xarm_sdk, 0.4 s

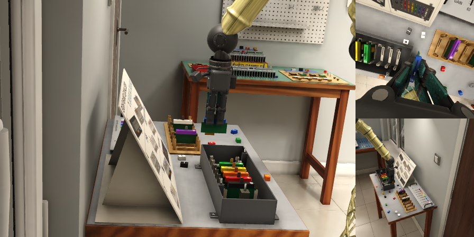R 507 -548 132, -1 -1 -100, -81 -58 1, 11. Camera 1751 53 517, -83 -48 -28, -52 85 7
arm.set_servo_cartesian([507.2, -548.5, 132.0, 179.3, -0.1, -54.2])
arm.set_gripper_position(82)

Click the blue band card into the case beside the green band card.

arm.set_servo_cartesian([582.0, -465.3, 126.4, 179.8, 0.1, -54.2])
arm.set_gripper_position(0)
